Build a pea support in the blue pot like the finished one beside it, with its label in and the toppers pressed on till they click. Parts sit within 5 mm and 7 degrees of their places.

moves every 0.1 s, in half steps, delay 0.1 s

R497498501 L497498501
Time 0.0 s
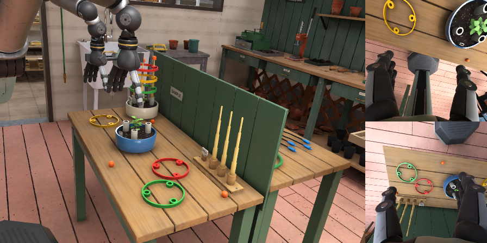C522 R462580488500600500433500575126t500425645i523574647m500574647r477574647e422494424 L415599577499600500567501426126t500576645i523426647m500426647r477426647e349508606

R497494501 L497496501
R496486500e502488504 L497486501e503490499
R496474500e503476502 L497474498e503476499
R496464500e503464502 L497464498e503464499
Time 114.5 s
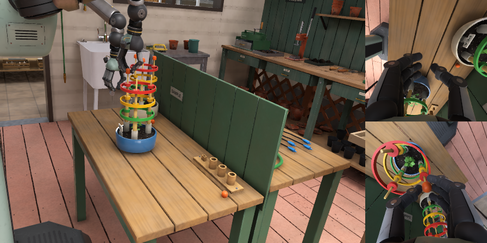C522 R451578567488599505403487520017t500484645i523511645m500519647r477512646e482484495 L425613616496600500573504568017t500518645i523483646m500483647r477483646e372502643

R499508497
R499504497
R498498496t500504498m500492497
Rt500504499i500499500r500499500
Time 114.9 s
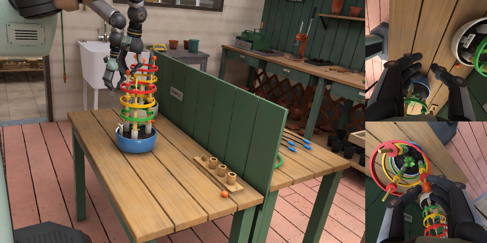C522 R451580567488599506403487520018t500483645i523511645m500519647r477513646e482485495 L425613616496600500573503568017t500518645i523483646m500483647r477483646e372502643

hold
hold
hold
hold
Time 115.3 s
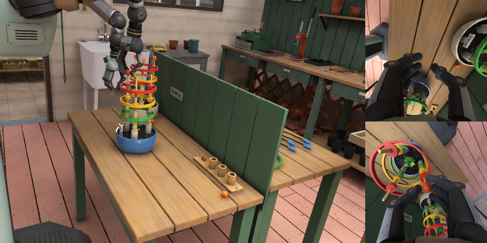C522 R451580567488599505403487520017t500483645i523511645m500518647r477512646e482485495 L425613616496600500573504568017t500518645i523483646m500483647r477483646e372502643

Rt500503499m500495499
Rt500501500m500499500
Rt500499500i500501500m500501500r500501500
hold
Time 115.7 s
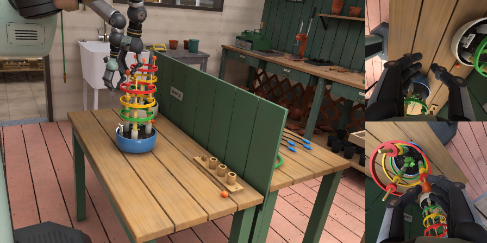C522 R451579567488599505403487520018t500483645i523511645m500519647r477512646e482485495 L425613616496600500573504568017t500518645i523483646m500483647r477483646e372502643

Rt500498500i500502500r500502500
Ri500502500m500501500r500502500
Rt500496500i500504500m500504500r500504500
Rt500493500i500510501m500507500r500509501
Rt500493500i500511501r500509501
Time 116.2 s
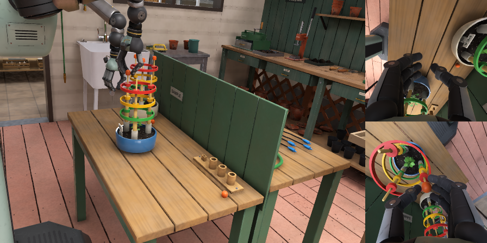C522 R451580567488599505403487520023t500480645i523513645m500521647r477515646e482485495 L425613616496600500573504568017t500518645i523483646m500483647r477483646e372502643

Ri500509501r500507501
Rm500500499r500504500
hold
R499500497t500499499i500502500r500502500
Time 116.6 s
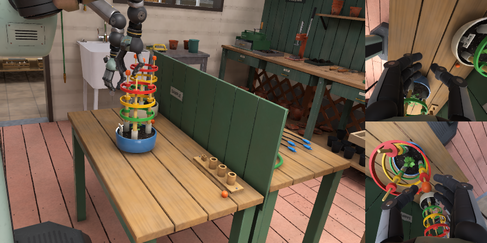C522 R451580567488599505403487520034t500474645i523524646m500526647r477524647e482485495 L425613616496600500573504568017t500518645i523483646m500483647r477483646e372502643

R499506497498500496500t500495499i500505500m500504500r500505500
R498510496498500492500t500492499i500508500m500508500r500508500
R495512497496500491500t500490500i500510500m500510500r500511500
R495514497496500491500t500489500i500511500m500511500r500511500
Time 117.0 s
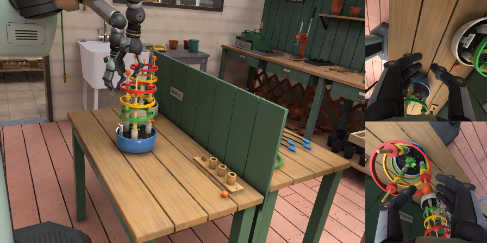C522 R450581566491600504403491520044t500469645i523530647m500530646r477530647e481485497 L425613616496600500573504568017t500518645i523483646m500483647r477483646e372502643

R496518500496500488500
R497528498496500488500
R497548498
R498560496499500497500
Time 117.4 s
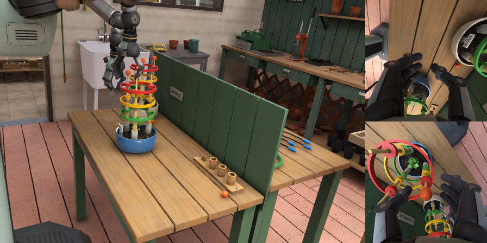C522 R450587567499600501402499520061t500460645i523539647m500539646r477539647e478486502 L425613616496600500573504568017t500518645i523483646m500483647r477483646e372502643

R498552496
R499536497
R499518497
R498508496
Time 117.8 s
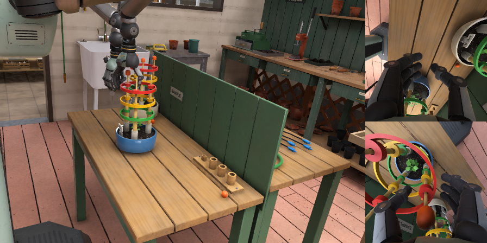C522 R450597567500600500402500521062t500460645i523539647m500539646r477539647e478493505 L425613616496600500573504568017t500518645i523483646m500483647r477483646e373502643

hold
hold
hold
R500508496
R500518496
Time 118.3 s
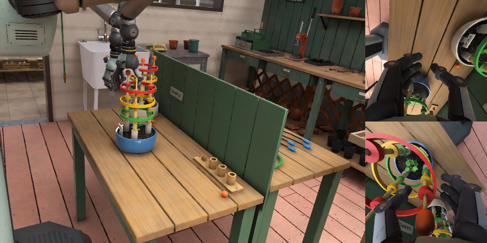C522 R449598567500600500402500521062t500460645i523539647m500539646r477539647e478494505 L425613616496600500573504568017t500518645i523483646m500483647r477483646e372502643

R498534496
R498542496
R500530496
R500530493498500499500
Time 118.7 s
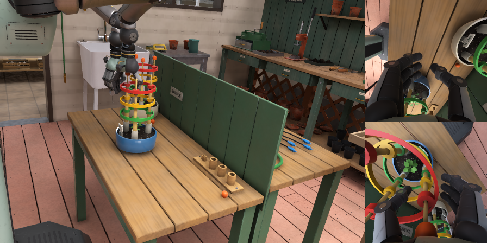C522 R449602567500600501402500521062t500460645i523539647m500539646r477539647e478497506 L425613616496600500573503568017t500518645i523483646m500483647r477483646e373501643

R501530494
hold
hold
hold
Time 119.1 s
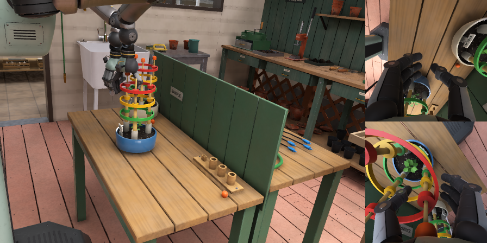C522 R449602567501600501402500521062t500460645i523539647m500539646r477539647e478497507 L425613616496600500573503568017t500518645i523483646m500483647r477483646e373502643

hold
R501504491e500498500
R501476491e498476496
R500444496
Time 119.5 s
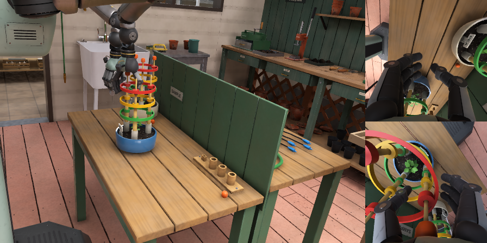C522 R450601566500600500402500520062t500460645i523539647m500539646r477539647e478496507 L425613616496600500573504568017t500518645i523483646m500483647r477483646e373502643

R496416495
R491408488
R487416478500504500500t500502500i500498500m500498500r500498500e497444477
R479440453502508501500t500505500i500495500m500495500r500495500e507452462
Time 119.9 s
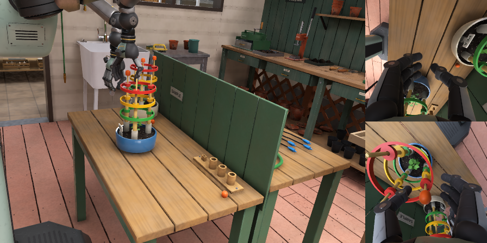C522 R449585565500600501402500521062t500460645i523539647m500539646r477539647e478486503 L425613616496600500573503568017t500518645i523483646m500483647r477483646e372502643

R474468423502512501500t500509500i500491500m500491500r500491500e520472447
R479498403503516502500t500510500i500490500m500490500r500490500
R490520396505520503500t500503500i500499500m500499500r500498500
R504536397505524503500i500499500m500500501r500499500
